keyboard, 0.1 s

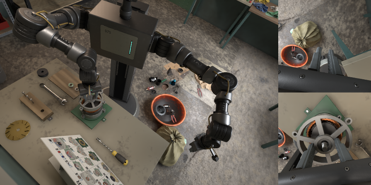R -127 810 491, 0 100 -1, -92 -1 -40, 49. L 494 898 254, -1 100 0, -97 -1 -26, 17. Base. Camera 973, 15 81 56, 98 -18 0

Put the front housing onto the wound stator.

R> f7 x10
